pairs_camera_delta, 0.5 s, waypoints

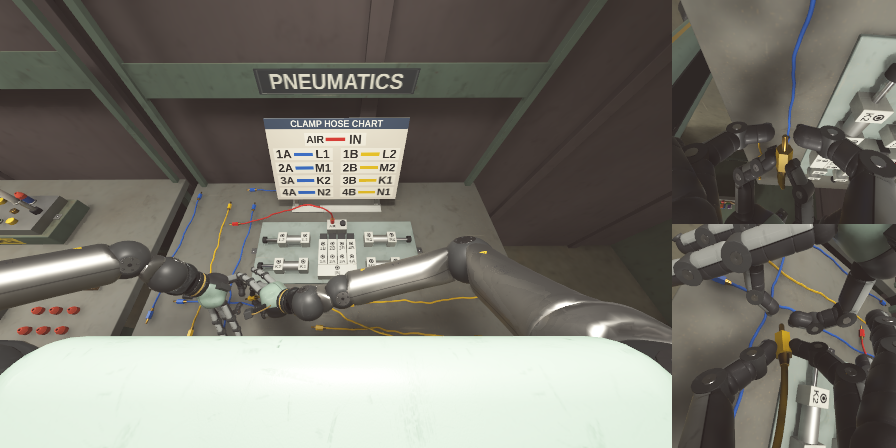R -238 216 657, -76 16 63, -24 -97 -5, 8, tips 0 -14 143, 23 79 145, 0 11 145, -23 78 145. L -280 229 674, 40 51 77, 0 -84 55, 15, tips 0 17 129, 23 -103 129, 0 -15 130, -23 -99 132. Base. Head 0 57. Camera 819, 0 -54 -84

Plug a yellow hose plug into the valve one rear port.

R: position x=+50 y=+3 z=+3 rotation rx=+14.0 ry=+5.8 rz=-16.4 grip=-8 thumb thumb_x=+0 thumb_y=+29 thumb_z=-17 index index_x=+0 index_y=-1 index_z=+0 middle middle_x=+0 middle_y=-40 middle_z=-29 ring ring_x=+0 ring_y=+0 ring_z=+0 | L: position x=-84 y=+13 z=-19 rotation rx=+0.0 ry=-15.5 rz=+10.5 grip=-1 thumb thumb_x=+0 thumb_y=+0 thumb_z=+0 index index_x=+0 index_y=+1 index_z=+1 middle middle_x=+0 middle_y=-1 middle_z=+0 ring ring_x=+0 ring_y=-4 ring_z=-4 | base forward=+0 left=+0 turn_left=+0.0
